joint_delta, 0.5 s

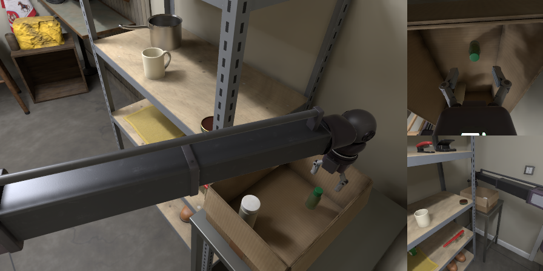R joints -25 269 258 0 -90 -20, 962 424 135, 0 0 -100, 71 -70 0, 60. Torso joints 630. Camera 658 -52 711, -5 72 -69, 99 10 4

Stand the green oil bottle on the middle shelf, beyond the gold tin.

T466
